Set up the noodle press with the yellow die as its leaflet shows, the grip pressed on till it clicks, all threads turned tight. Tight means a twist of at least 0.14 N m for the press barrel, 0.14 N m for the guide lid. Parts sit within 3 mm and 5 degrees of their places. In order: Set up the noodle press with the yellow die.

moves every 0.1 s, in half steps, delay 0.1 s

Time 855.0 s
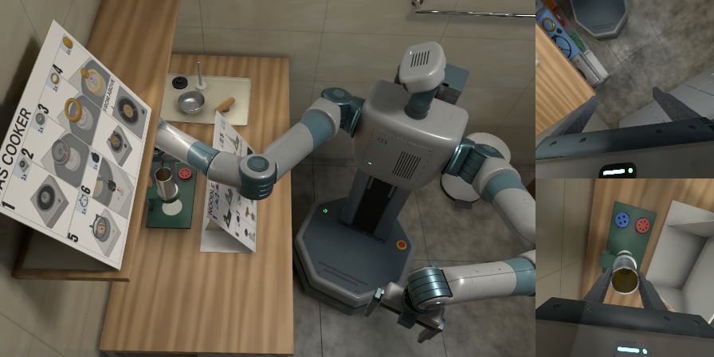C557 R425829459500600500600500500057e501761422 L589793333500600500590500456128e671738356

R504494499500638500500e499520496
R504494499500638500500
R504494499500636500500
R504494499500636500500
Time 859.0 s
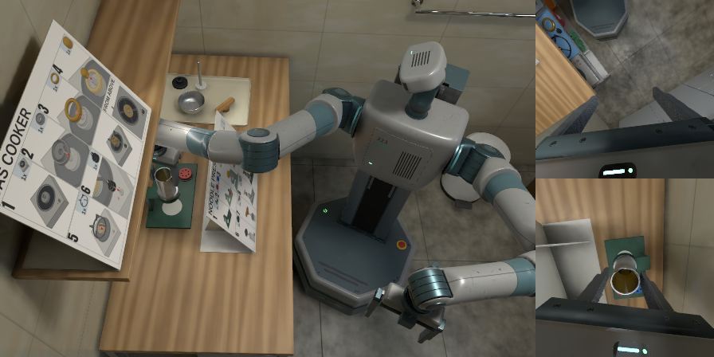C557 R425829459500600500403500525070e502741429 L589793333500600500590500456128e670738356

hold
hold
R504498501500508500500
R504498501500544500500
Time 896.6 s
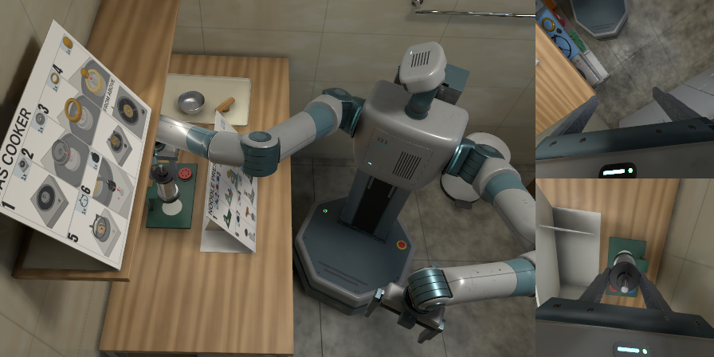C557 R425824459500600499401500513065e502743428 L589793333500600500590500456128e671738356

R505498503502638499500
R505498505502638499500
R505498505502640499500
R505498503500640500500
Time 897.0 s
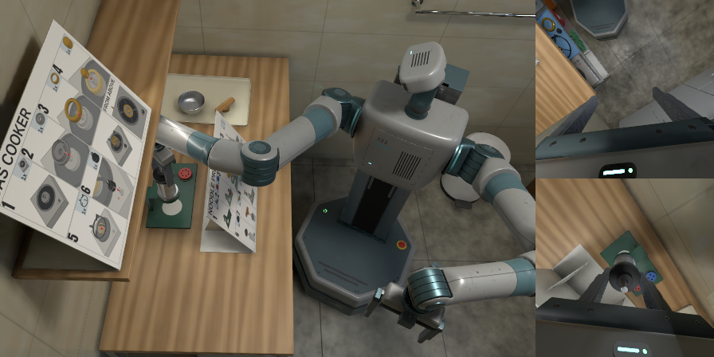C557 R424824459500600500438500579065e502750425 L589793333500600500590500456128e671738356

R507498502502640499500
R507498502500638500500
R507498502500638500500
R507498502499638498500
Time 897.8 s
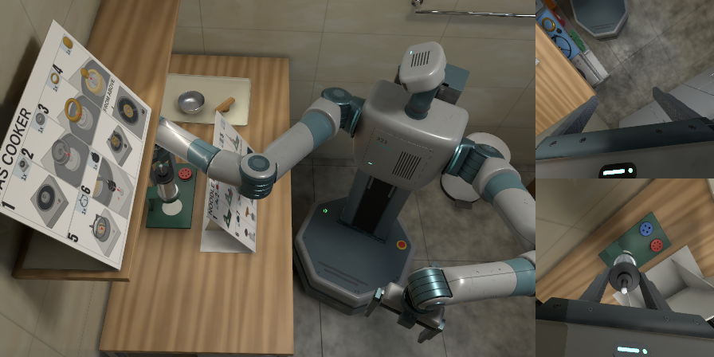C557 R424824460500600500578500563065e501760422 L589793333500600500590500456128e671738356

R506498500500638500500
R504498499500638500500
R504498499500638500500
R504498499498638501500
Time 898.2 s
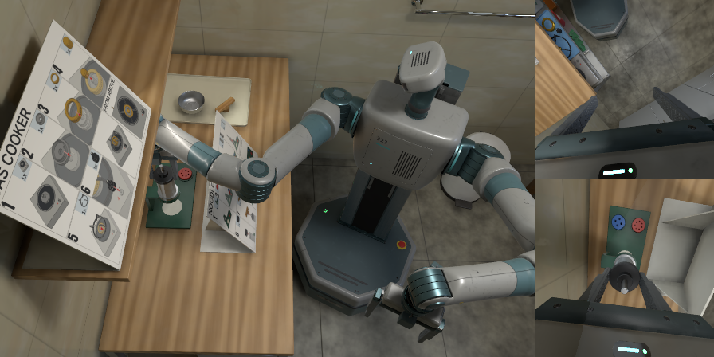C557 R425824460500600500599500489065e500765421 L589793333500600500590500456128e670738356

R504498499498638501500
R504498499498634501500
R502498499498616501500
R502498499500594500500
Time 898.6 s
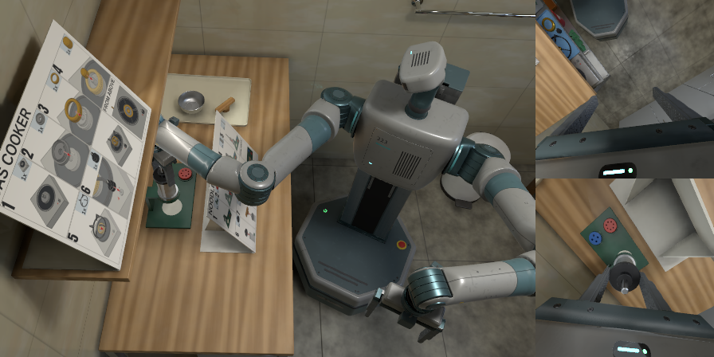C557 R425824459500600500563500422065e500768421 L589793333500600500590500456128e670738356

R502498499500568500500
R502498499498550501500
R502498499498530501500
hold
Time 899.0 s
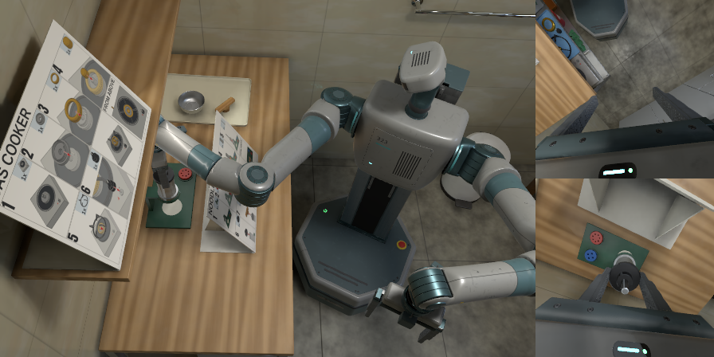C557 R425824459500600500523500403065e499769421 L589793333500600500590500456128e670738356

hold
hold
R502498501500502500500
hold
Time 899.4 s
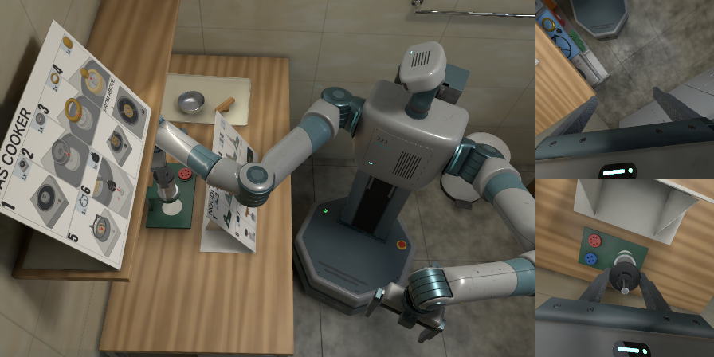C557 R425824459500600500517500401065e499770421 L589793333500600500590500456128e670738356

hold
hold
R502498501498502501520
hold
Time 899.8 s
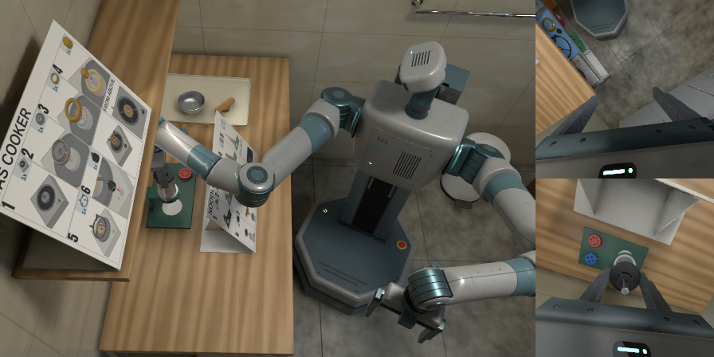C557 R425824459500600500517500401065e499770421 L589793333500600500590500456128e670738356

hold
R502498501500500500500
R502498501500480500500
R502498501500446500500
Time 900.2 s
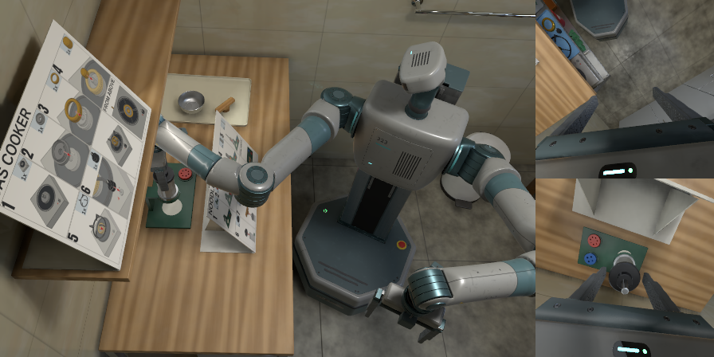C557 R425824459500600500516500401085e499770421 L589793333500600500590500456128e670738356

R501498502500414500500e506488498
R501496502501396502500
R512492511501408502500
R530482531500440500500
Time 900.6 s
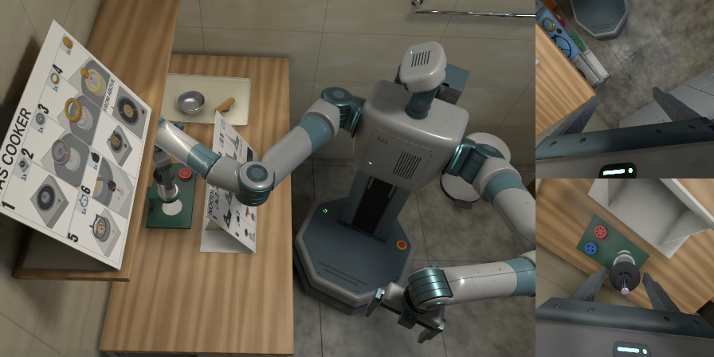C557 R425825459500600500552500415085e499768421 L589793333500600500590500456128e671738356

R551470556498468501500
R567460581497480503500
R566462600493476506527
R550470617491466507500
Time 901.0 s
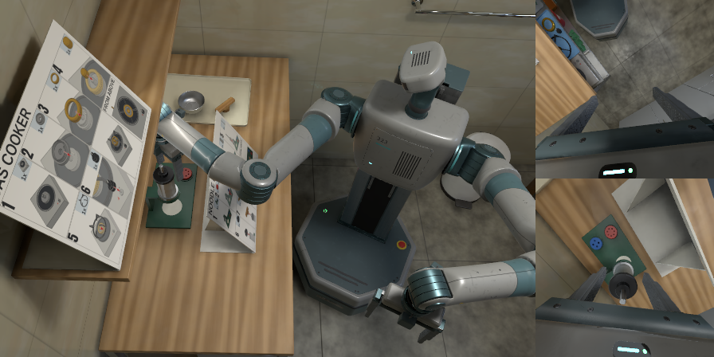C557 R431821466499600499574500433085e501764421 L589793333500600500590500456128e671738356

R526484628488458508500
R502500632486454508500
R490514634486454508500
R485522631485454506500
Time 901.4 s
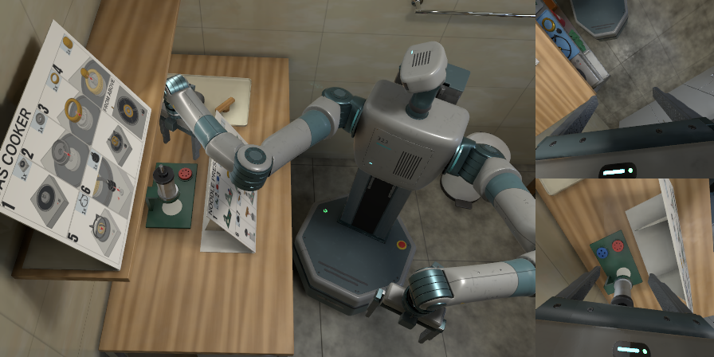C557 R437818486496600492587500450112e495755428 L589793333500600500590500456128e671738356

R485528629485454506500
R487534629483452505500e412474629
R493540627483452505500e416482636
R499544627483452505500e422490643
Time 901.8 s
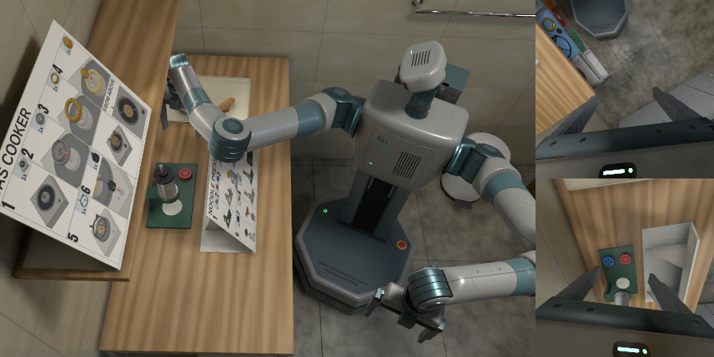C557 R434822507496598481597499475112e480750448 L589793333500600500590500456128e670738356

R507548625482454503500
R514552623482454501500
R522552621484454501500
R530554618483452499500
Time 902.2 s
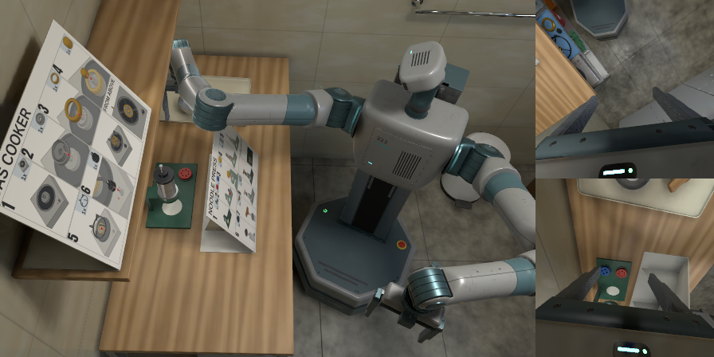C557 R434830527501595470600499502112e468749472 L589793333500600500590500456128e670738356

R539556616483452499500
R547558615482454497500
R557558613484454494500
R565558610484454494500
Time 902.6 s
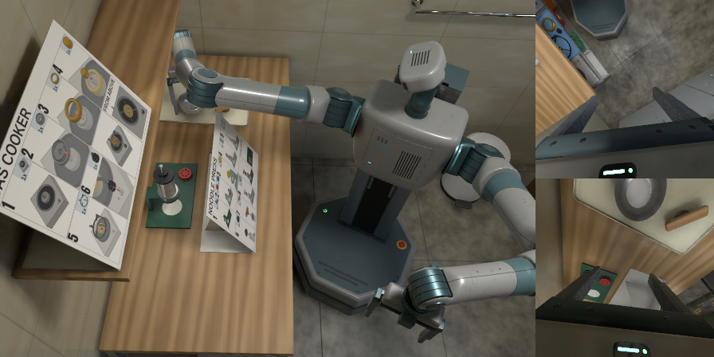C557 R440840547512592462596499529112e461754496 L589793333500600500590500456128e670738356

R572558606486452494500
R578558605485454492500
R582554597487454491500
R584552590487456491500
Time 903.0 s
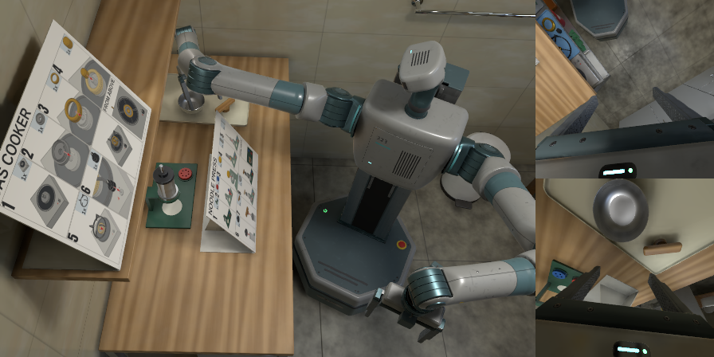C557 R451850564526587459584500554112e459762516 L589793333500600500590500456128e670738356

R578544577489462491500
R568534562491470492500
R549522540496478495500
R529510523499488496500
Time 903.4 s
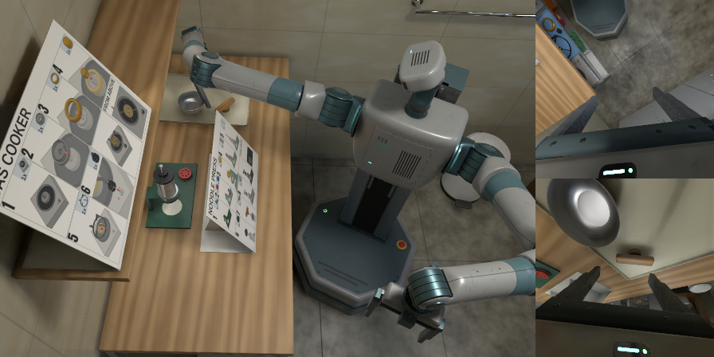C557 R464858577540583460570500571112e460770529 L589793333500600500590500456128e670738356

hold
hold
hold
hold
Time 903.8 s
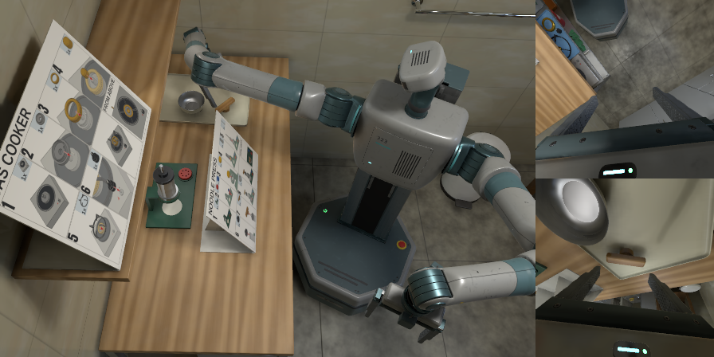C557 R467859580543582462566499575112e460771531 L589793333500600500590500456128e670738356

R505516496501500502506
R507536494
R507550494
R504554499
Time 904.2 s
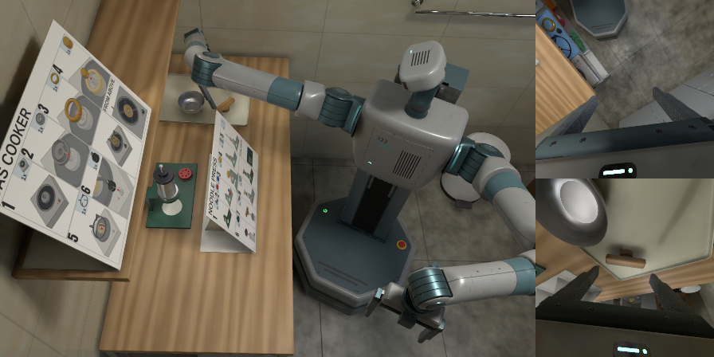C557 R467862579543582462566500575118e460771531 L589793333500600500590500456128e670738356

R502550501
R502544501
R502528501
hold
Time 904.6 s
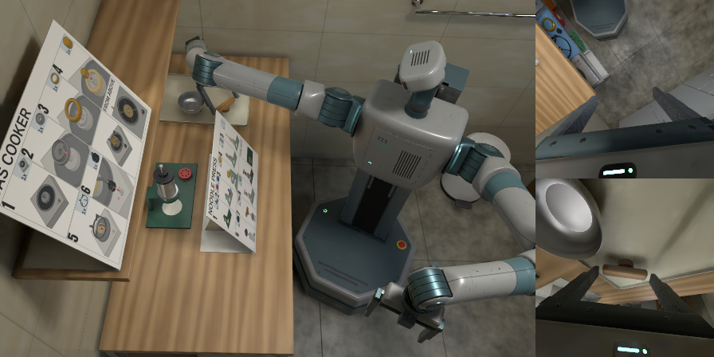C557 R468870579543582462566500575118e460774534 L589793333500600500590500456128e670738356

hold
R502498499500500500472
R502498499
hold
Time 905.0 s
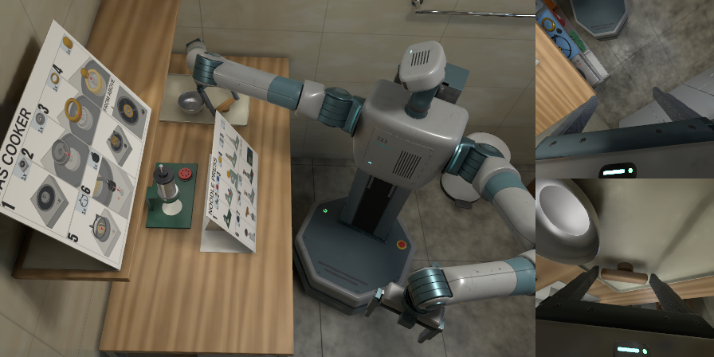C557 R468872579543582462566500575111e460774535 L589793333500600500590500456128e670738356

hold
hold
hold
R499474496500506500500
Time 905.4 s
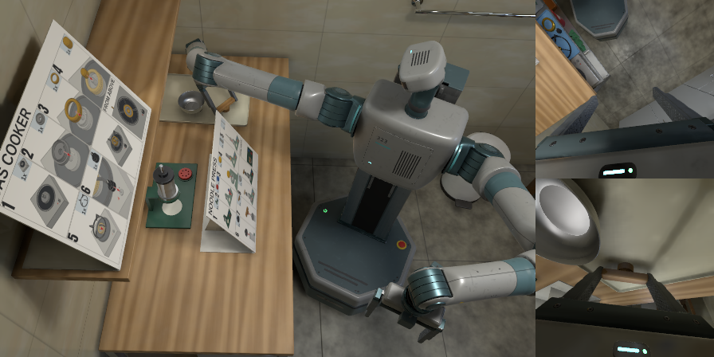C557 R468872579543582462566499575099e460774535 L589793333500600500590500456128e670738356

R493450490500512500500
R481430470500526500500
R470420452500538500500
R459418437498546501500
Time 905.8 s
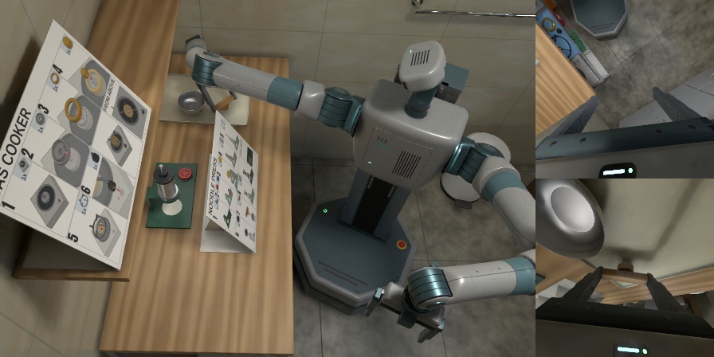C557 R466866577541582460571499570099e460772532 L589793333500600500590500456128e670738356

R455420430498550501500
R454422426498550501500
R455424423498550501500e501448446
R455426421498550499500e507434446
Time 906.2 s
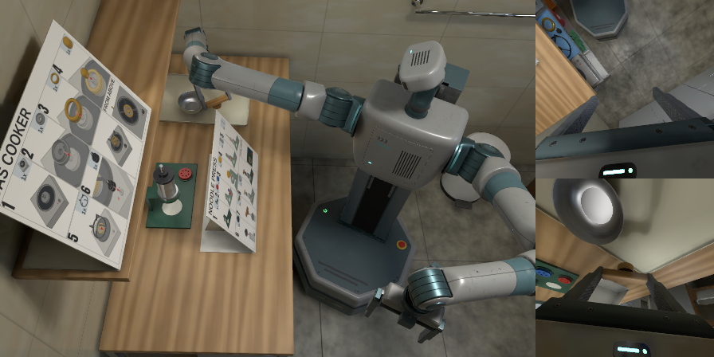C557 R460855568530582452585499552099e459766524 L589793333500600500590500456128e670738356

R456428419498550499500e515418450
R456430419498550501500e521412448
R458430418500552500500e522418438
R458432418500552500500e520432426
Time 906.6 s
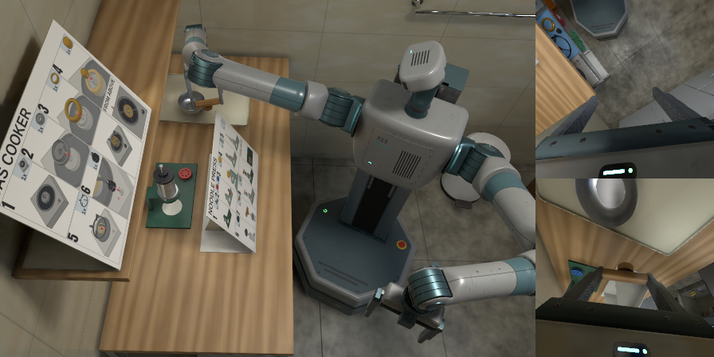C557 R451842553513582444597499522099e461754515 L589793333500600500590500456128e670738356

R459434416500550500500
R461436415498550501500
R463438413498550501500
R463438413498550501500
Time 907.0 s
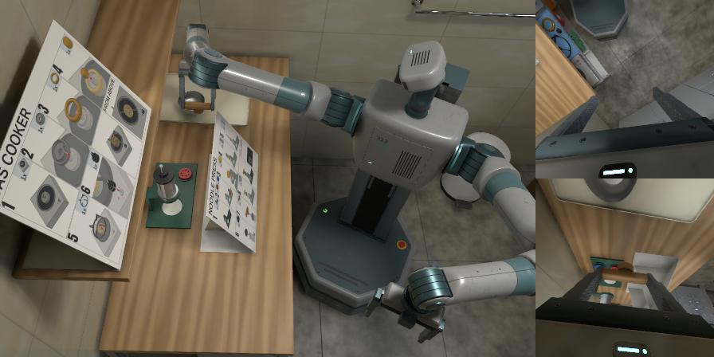C557 R443832540496582443600500493099e464743502 L589793333500600500590500456128e670738356

R465440412498550501500
R467442412498550501500
R468444411500550500500
R468446409500550500500
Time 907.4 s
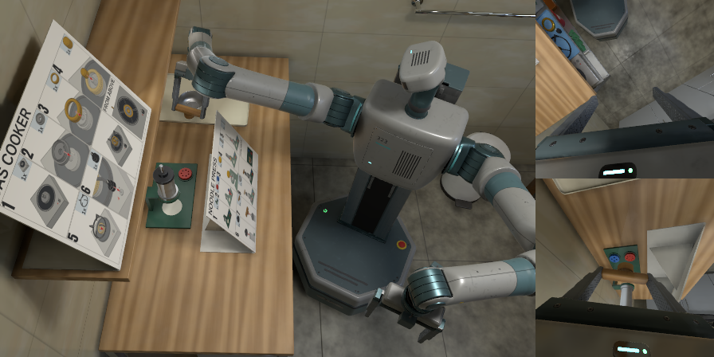C557 R437822525480582446593500464099e470735486 L589793333500600500590500456128e670738356

R470448409498550501500
R472450408498550501500
R476450407498550501500
R477452407500550500500
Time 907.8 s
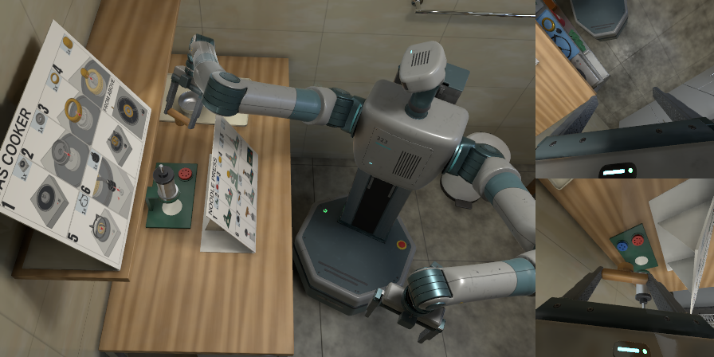C557 R431814510465582454579500439099e479731466 L589793333500600500590500456128e670738356

R479454406500550500500
R481458404500550500500
R483460403498550501500
R485464402498550501500e604548375
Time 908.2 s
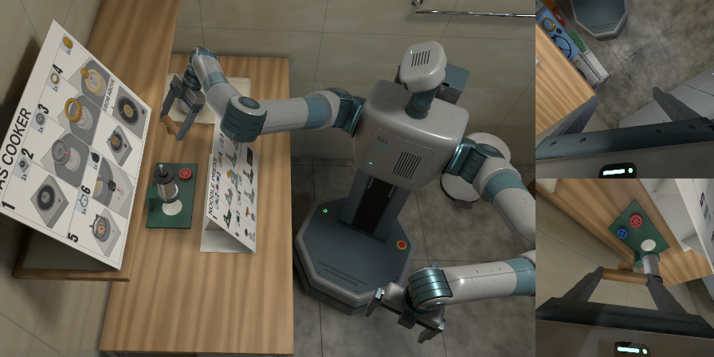C557 R427807495454582466559500419099e493731444 L589793333500600500590500456128e670738356

R487464404499550502500e605562381
R489468403501550502500
R490470401501550502500
R495476404498548501500
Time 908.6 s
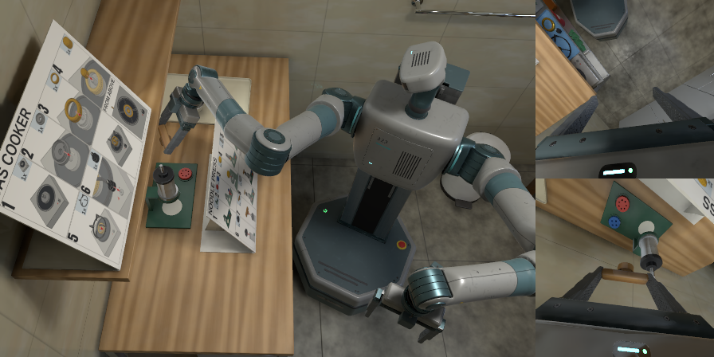C557 R424801479446582481533500406099e510740424 L589793333500600500590500456128e670738356

R498480411498544501500
R500488427498538501500
R501492446501528502500
R501496466499518502500
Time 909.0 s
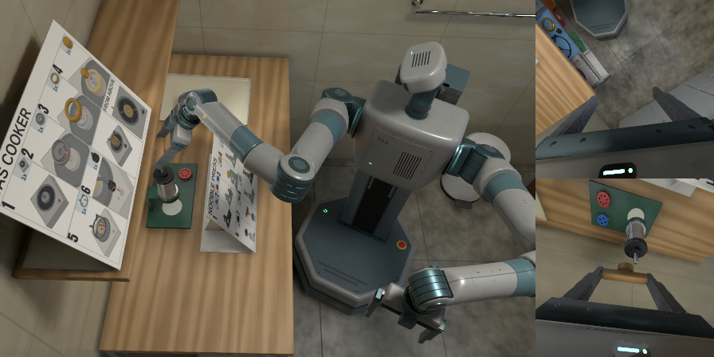C557 R423798464443582495508500400099e525749412 L589793333500600500590500456128e670738356

R502498485
hold
R502498501499500498500
hold
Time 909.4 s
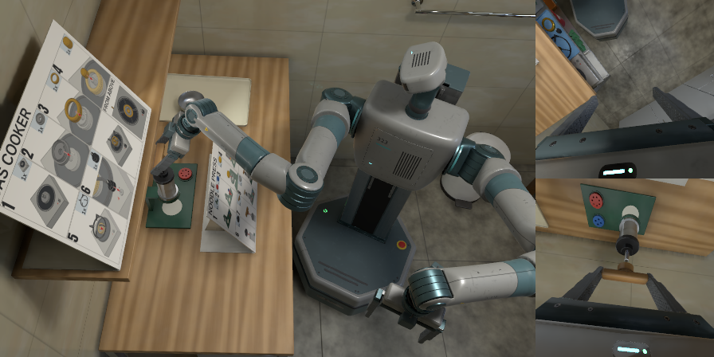C557 R423798459442581500500499400099e529752410 L589793333500600500590500456128e670738356

hold
R501498502500500500500
hold
hold
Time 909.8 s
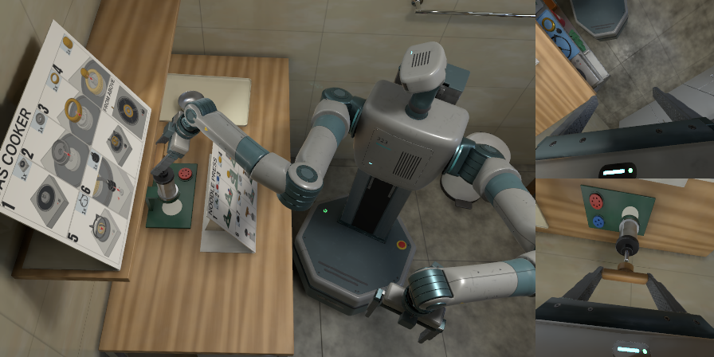C557 R423798459443582499500499400099e529752410 L589793333500600500590500456128e670738356

R499498502
hold
hold
hold
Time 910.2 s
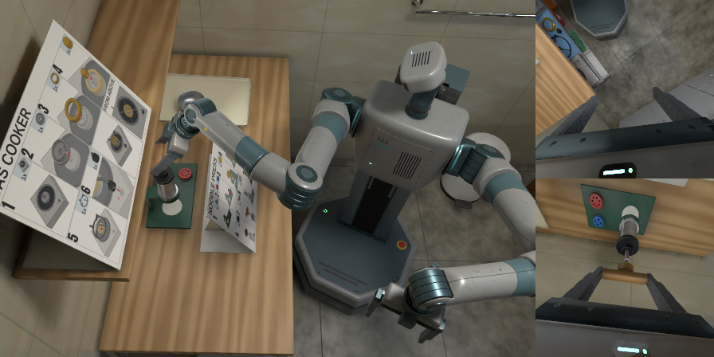C557 R422798459443582500500499400099e529752410 L589793333500600500590500456128e670738356

hold
R502518501
R502536501501498498500
R502544501
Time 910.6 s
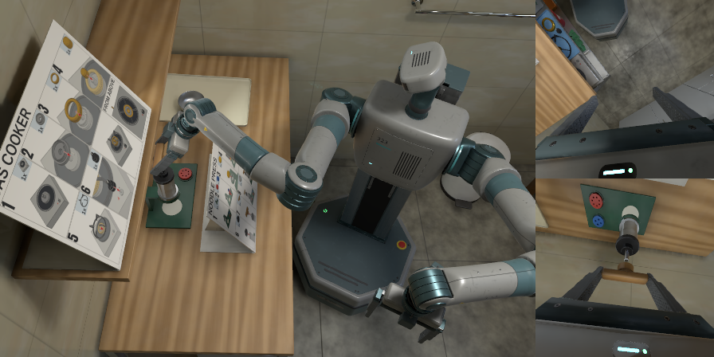C557 R422798459443582499500499400099e528752410 L589793333500600500590500456128e670738356

R501536502
R501528502
R502524501
R502522501
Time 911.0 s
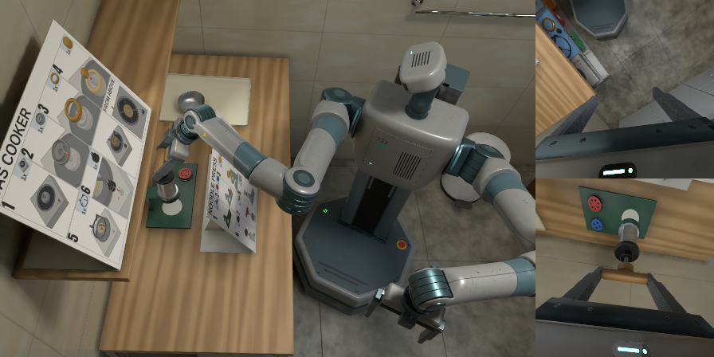C557 R422805459444583500501500400099e528756409 L589793333500600500590500456128e670738356

R502522501
R502524501
R501530502
R501532502
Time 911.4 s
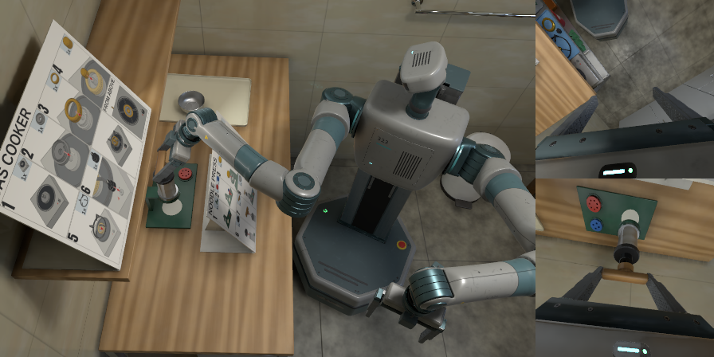C557 R423807459442582500501500400099e528758408 L590793333500600500590500456128e670738356

hold
R500518500
R501506502
R501496502
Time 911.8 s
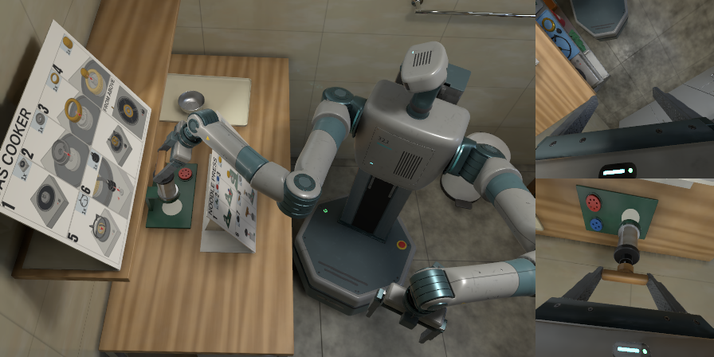C557 R423808459441581500501500400099e528759408 L590793333500600500590500456128e670738356

R501488502
R502486501499500496500
hold
hold
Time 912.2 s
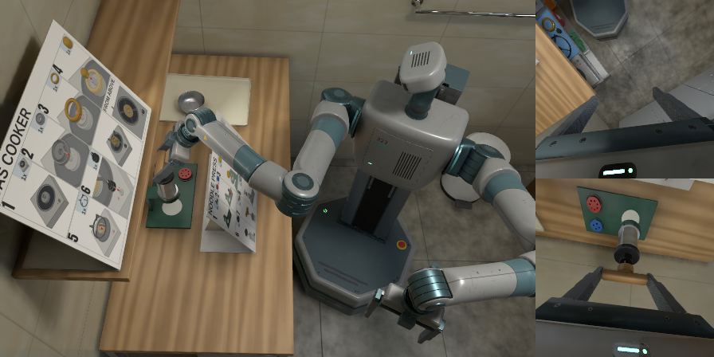C557 R422808459443582500501500400099e528758408 L589793333500600500590500456128e670738356

hold
R502496501
hold
R502500501
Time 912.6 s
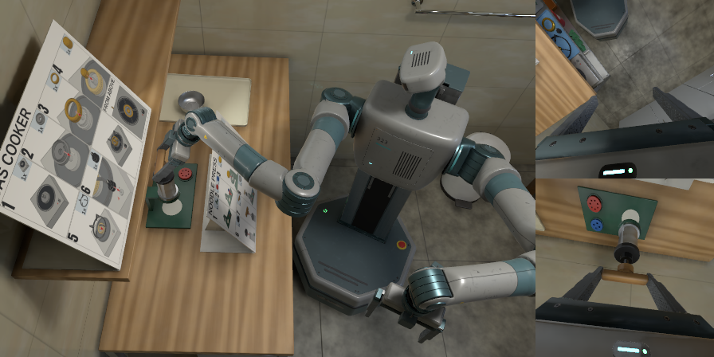C557 R422807459443582500501500400099e528758408 L589793333500600500590500456128e670738356

R502504501
R502506501498500501519
hold
R502502501
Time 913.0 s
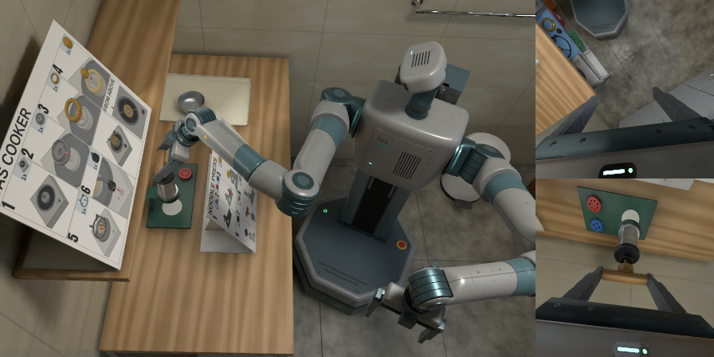C557 R422807459443582500501500400107e528758408 L589793333500600500590500456128e670738356

hold
R511488503
R526464503
R542438515
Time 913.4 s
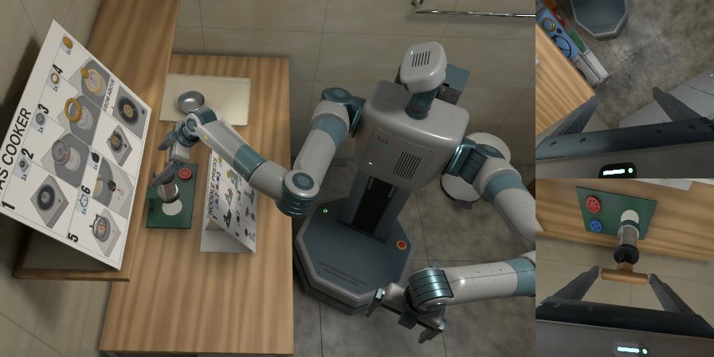C557 R423808459443582499501500400118e528758408 L589793333500600500590500456128e670738356

R555422538501496502500e530438510
R552432573501494502510
R538456606499492504500
R522486629499492504500
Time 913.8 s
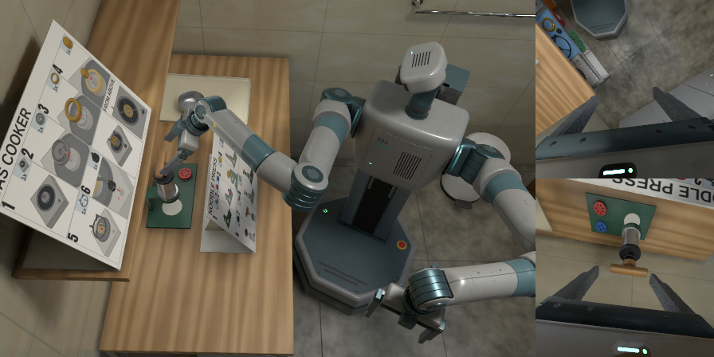C557 R430797464442582498502500400120e532749410 L589793333500600500590500456128e670738356

R509510641499492504500
R503524643501492504500
R499532642501492504500
R498538640501490504500
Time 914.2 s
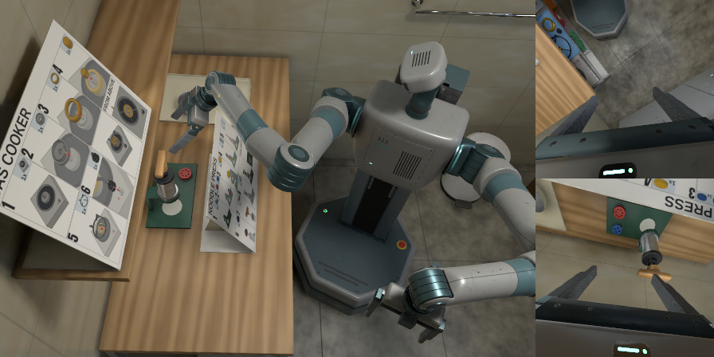C557 R433797485440580495507499400128e520740418 L589793333500600500590500456128e670738356

R498544638499490504500
R498550638500492506500
R495556637500492506500e380492618
R494560633500492506500
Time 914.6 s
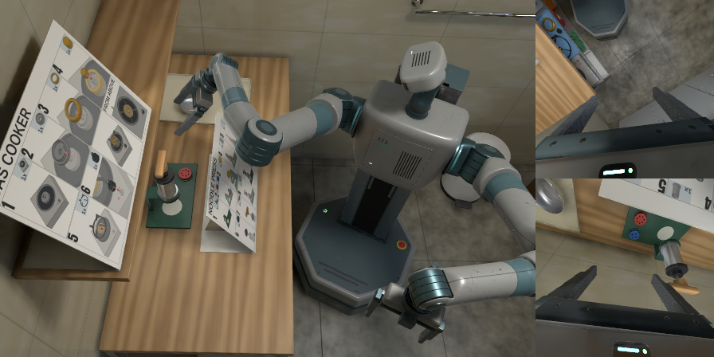C557 R432804507439579491513499401128e499736435 L589793333500600500590500456128e670738356

R494562631500492506500
R495564628500492506500
R496568626499492504500
R496572624499490504500
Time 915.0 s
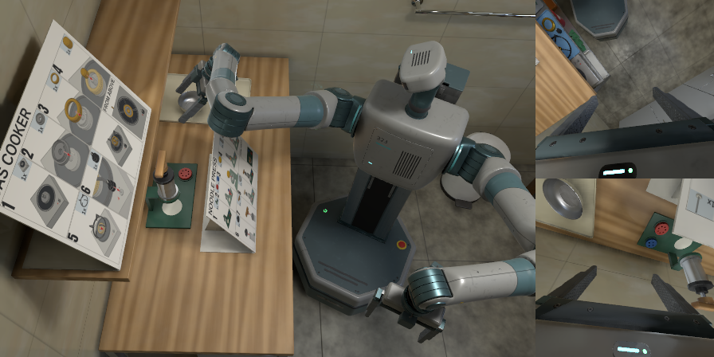C557 R431814529437576488518500402128e480736457 L589793333500600500590500456128e670738356

R495576622500490506500
R495580620500492506500
R496582618500492506500
R495586614500492506500
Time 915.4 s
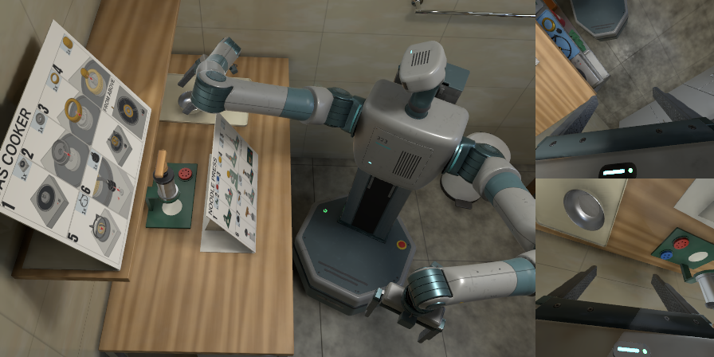C557 R430827549435575484524500403128e467743483 L589793333500600500590500456128e670738356

R496588611500492506500
R497590605499492504500
R496590597497492505500
R498580582499494504500
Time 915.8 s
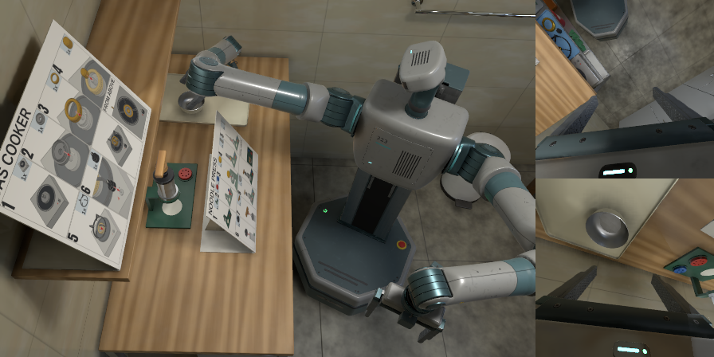C557 R429841567434573480529500404128e460754507 L589793333500600500590500456128e670738356

R501568562499494504500
R501546539
R502526520
hold
